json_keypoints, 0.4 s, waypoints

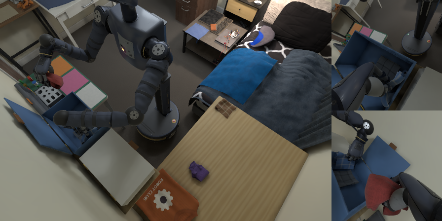R 542 -199 504, 32 20 -93, 78 50 38, 18, tips 14 32 125, 21 65 125, 4 64 125, -13 59 122, -28 61 110. L 589 133 391, 17 42 -89, 33 83 45, 0, tips 14 -38 125, 23 -51 126, 5 -52 127, -12 -44 120, -27 -49 109. Base. Camera 505 690 1310, -30 -32 -90, -68 73 -3
{"right": {"points": [503.6, -222.7, 614.6, 527.7, -208.3, 496.5, 557.0, -189.6, 510.7], "thumb": [14.4, 31.7, 124.8], "index": [21.3, 65.0, 125.2], "middle": [4.4, 63.6, 125.0], "ring": [-12.6, 59.1, 121.6], "little": [-28.0, 61.2, 109.7]}, "left": {"points": [568.3, 82.3, 497.7, 592.0, 141.0, 395.2, 585.5, 124.4, 386.2], "thumb": [14.0, -37.9, 125.5], "index": [22.7, -50.9, 125.9], "middle": [4.7, -52.2, 126.7], "ring": [-11.9, -44.1, 120.4], "little": [-27.3, -48.8, 109.5]}, "base": [0.0, 0.0, 0.000]}

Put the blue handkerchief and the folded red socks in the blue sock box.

{"right": {"points": [503.5, -222.5, 614.8, 528.6, -207.6, 497.1, 556.0, -190.1, 510.4], "thumb": [14.7, 33.2, 124.5], "index": [21.2, 63.6, 125.0], "middle": [4.4, 62.4, 124.4], "ring": [-12.6, 59.1, 121.5], "little": [-27.9, 61.1, 109.7]}, "left": {"points": [569.0, 80.2, 491.6, 592.0, 139.6, 389.4, 585.7, 123.0, 380.2], "thumb": [19.9, -75.8, 105.6], "index": [18.7, -30.4, 116.0], "middle": [5.0, -40.0, 120.3], "ring": [-11.6, -43.1, 119.9], "little": [-28.0, -49.6, 109.4]}, "base": [0.1, 0.0, 0.000]}
